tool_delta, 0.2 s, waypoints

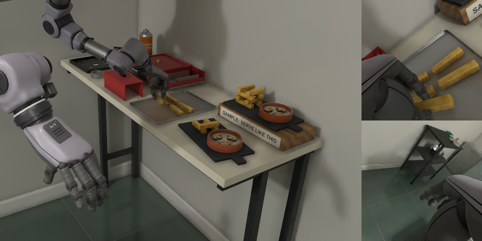R -170 434 595, 0 100 0, 92 0 -40, 96, tips 15 -12 123, 26 105 124, 5 106 125, -16 106 122, -40 102 103. L -56 599 1440, 0 100 0, -78 0 -63, 3, tips 14 -34 124, 21 -59 126, 5 -44 69, -11 -40 61, -27 -38 55. Base. Camera 652, 2 44 90, 100 -5 0

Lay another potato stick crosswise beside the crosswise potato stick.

R500501500 L547492486500501536498t501493498i499507498m500500497r500499498l500499498 B500500500
